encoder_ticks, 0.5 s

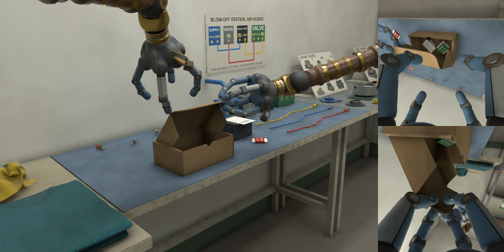R joints 77 60 -124 109 -17 19 4, 596 -80 211, 41 90 -15, -73 42 54, 23, tips 0 -21 179, 21 0 179, -3 21 179, -21 0 179. L joints 63 80 -103 129 64 -58 25, 605 144 271, 32 -38 -87, -62 61 -50, 115, tips 0 67 179, 67 0 179, 0 -67 179, -67 0 179. Torso joints 465. Base. Camera -164 712 436, 74 -61 -27, -65 -76 -4
2927,2732,637,3294,1855,2267,2098,23,0,-21,179,21,0,179,-3,21,179,-21,0,179,2767,2961,875,3511,2775,1392,2335,115,0,67,179,67,0,179,0,-67,179,-67,0,179,465,0,0,2048

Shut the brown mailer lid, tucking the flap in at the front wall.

3004,2623,633,3254,1731,2313,1895,22,0,-22,180,21,0,179,9,19,178,-21,0,178,2557,2980,899,3353,2924,1302,2349,115,0,67,179,68,0,179,0,-68,179,-67,0,179,466,0,0,2048
